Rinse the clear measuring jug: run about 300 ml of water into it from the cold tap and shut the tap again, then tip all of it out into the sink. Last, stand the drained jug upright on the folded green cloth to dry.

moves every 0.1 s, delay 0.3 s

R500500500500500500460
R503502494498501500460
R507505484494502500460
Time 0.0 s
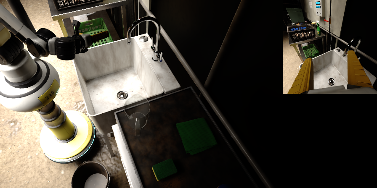C556 R440663451522545586597478487111e353563418

R512507474490503500500
R516509466487504501500
R520512458484505501468
R522514453481506501500
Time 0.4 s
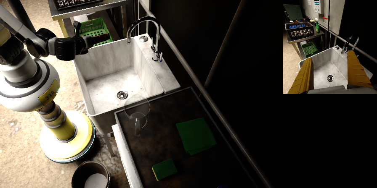C556 R442664446524550583596477486104e353563418

R523515449480507501500
R524515448479507500500
R525515447479507500500
R524515447479507501500
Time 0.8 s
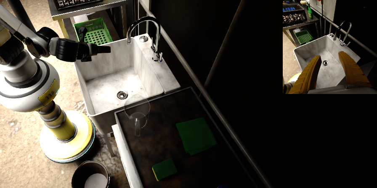C556 R451669427528569567596475485061e353563417

R524514447479507501500
R524514446478507500500
R523513448479507500500
R523513450480507500500
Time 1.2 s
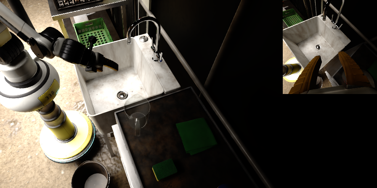C556 R460675407532584545595472484061e357564415

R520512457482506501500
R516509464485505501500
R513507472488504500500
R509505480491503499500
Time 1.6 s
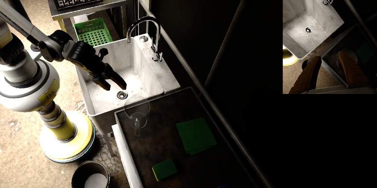C556 R471682382534593512593468484061e364566412

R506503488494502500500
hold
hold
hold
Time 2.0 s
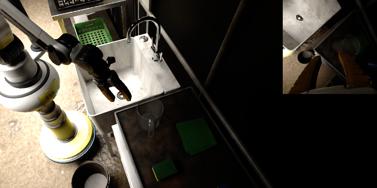C556 R476685371534594496593466484061e370568409

R511501499
R524501497
R535501496
R538503496
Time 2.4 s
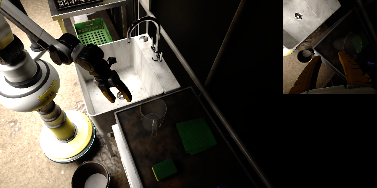C556 R477685370533594494593466484061e371568409

R531516497
R522531498
R514538498
R509539498500500499500
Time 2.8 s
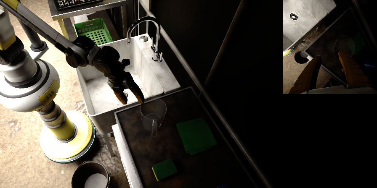C556 R492686368533594494593467484061e381572406

R506533499
R504527499
R503520500
R502513500
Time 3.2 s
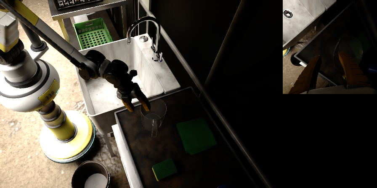C556 R498703367534594494593466484061e394580402

R501506500
R500502500
R500500500500500500460
R500500500500500500460
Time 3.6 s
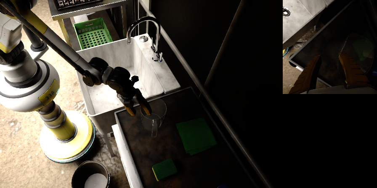C556 R499711367534594494593466484061e400585400

R500500500500500500460
hold
R500500500500500500460
R500500500500500500465
hold
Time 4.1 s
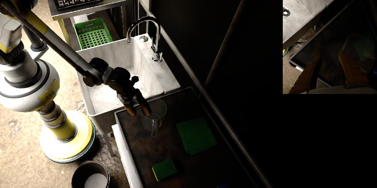C556 R499711367534594494593466484048e400585400

hold
R500499500
R500495500
R500489500
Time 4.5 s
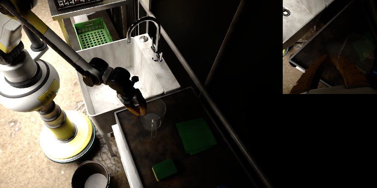C556 R499711367534594494593466484002e400585400

R500481500
R500476500
R500477500
R500482500
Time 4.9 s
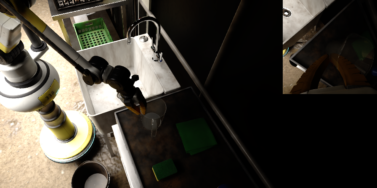C556 R499708367533594494593466484002e399584400

R500489500
hold
hold
hold
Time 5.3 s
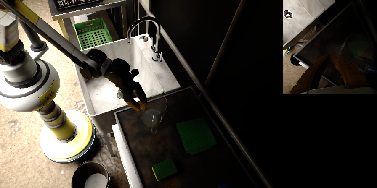C556 R499699367533594494593466484002e394580402

R491498511
R482497524500501500500
R475496535500502500500
R471496540500502500500
R467496545500502500500
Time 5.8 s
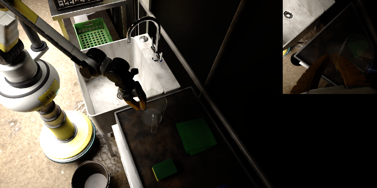C556 R498698369534594495593466484002e392579403

R466496549500503500500
R467498551500503500500
R468502552501503501500
R471506552501504501500
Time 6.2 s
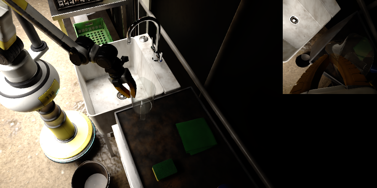C556 R485697386534594493592465481002e382572411

R473509555501504500500
R478514555501504500500
R482519554501505501500
R488525554501506501500
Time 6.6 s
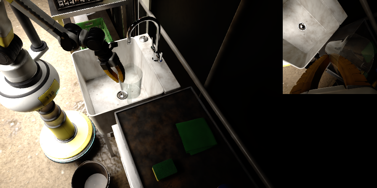C556 R471698409533594490591465476002e373568419

R492529553501506501500
R497533552501505500500
R500536549501504501500
R503538547501504501500
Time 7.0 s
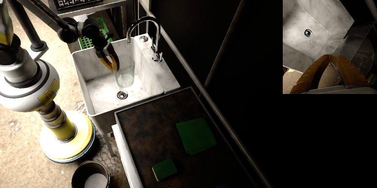C556 R463706433533594487588465468002e377569428

R505540546501504501500
R507541544
R509543544501501500500
R510543541501501500500
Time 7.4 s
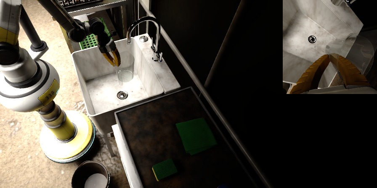C556 R463722455532594485586465462002e392580442

R511541538
R510536532
R508529526
R507522520
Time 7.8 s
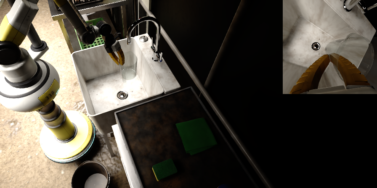C556 R467741474531594484584465459002e405597458

R505516514
R502509507500501500500
hold
R500499500
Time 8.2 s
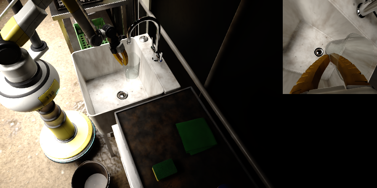C556 R471754486531594485585466459002e410610467

hold
hold
R500502500
R500507500e500507500
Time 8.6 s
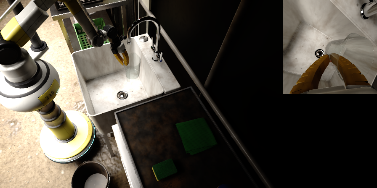C556 R471757488530594485584466458002e411613469

R500512500e499512499
R500516500e499516499
R500520500e501520500
R500521500e500521500
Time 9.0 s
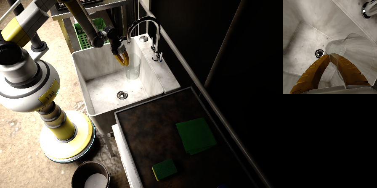C556 R471759488530594485584466458002e411614469

R500520500e500520500
R500519500e500519500
R499518500e500518500
R500517500e500517499
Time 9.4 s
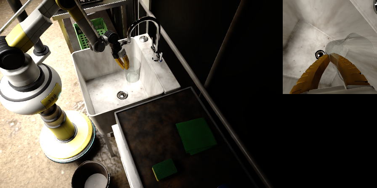C556 R471768488530594485584466458002e412623469

R500515500e498516499
R500517500e498518498
R500521500e500521499
R500521500e500521500
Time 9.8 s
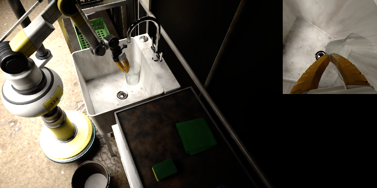C556 R471776488530594485584466458002e412631469

R500518500e500518500
R499515500e499516499
R500519500e499519499
R500520500e500520500
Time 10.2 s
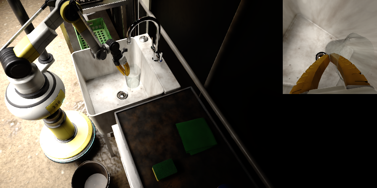C556 R471785488530594485584466458002e412640469

R500518500e500518500
R499516500e499517499
R500518500e499519499
R500521500e500521500
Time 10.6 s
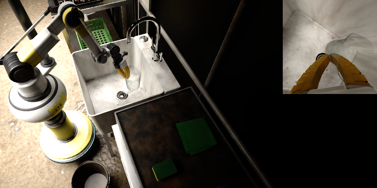C556 R471793488530594485584466458002e412648469

R500520500e500520500
R500518500e500518500
R500515500e499516499
R500517500e499517498
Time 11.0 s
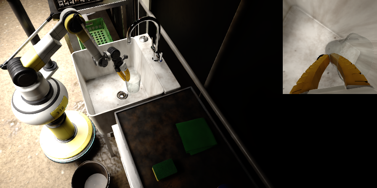C556 R471802488530594485584466458002e412657469

R500516500e499517499
R500513500e498514497
R500507500e498508498
R500502500e499503499
